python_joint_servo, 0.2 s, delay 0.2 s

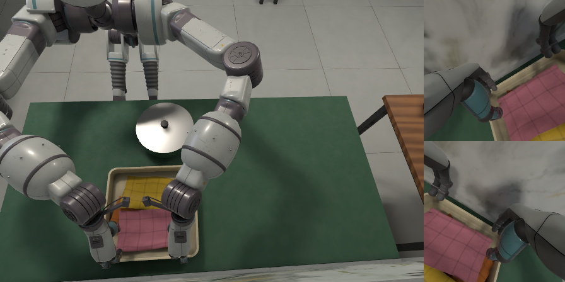R joints 134 12 -97 66 78 -72 56, 936 84 915, -18 1 -98, 98 2 -18, 49, tips 21 23 153, 30 93 154, 6 93 155. L joints -35 139 64 76 92 -59 37, 932 289 913, -18 0 -98, -98 -2 18, 49, tips 21 -23 153, 30 -92 155, 6 -93 155. Torso joints 290. Base. Camera 1017 345 1850, -42 7 -90, 4 100 5
right.servo_j([2.333, 0.205, -1.688, 1.144, 1.355, -1.258, 0.979])
right.gripper.move(0.049)
right.move_thumb(0.021, 0.023, 0.153)
right.move_index(0.030, 0.093, 0.154)
right.move_middle(0.006, 0.093, 0.155)
left.servo_j([-0.608, 2.424, 1.114, 1.332, 1.598, -1.028, 0.648])
left.gripper.move(0.049)
left.move_thumb(0.021, -0.023, 0.153)
left.move_index(0.030, -0.092, 0.155)
left.move_middle(0.006, -0.093, 0.155)
torso.move(0.290)
base.move(0.000, 0.000, 0.000)

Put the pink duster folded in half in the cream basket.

right.servo_j([2.354, 0.237, -1.685, 1.206, 1.337, -1.268, 1.007])
right.gripper.move(0.055)
right.move_thumb(0.021, 0.019, 0.153)
right.move_index(0.030, 0.097, 0.154)
right.move_middle(0.006, 0.097, 0.155)
left.servo_j([-0.574, 2.388, 1.105, 1.390, 1.564, -1.016, 0.678])
left.gripper.move(0.055)
left.move_thumb(0.021, -0.019, 0.153)
left.move_index(0.030, -0.098, 0.155)
left.move_middle(0.006, -0.098, 0.155)
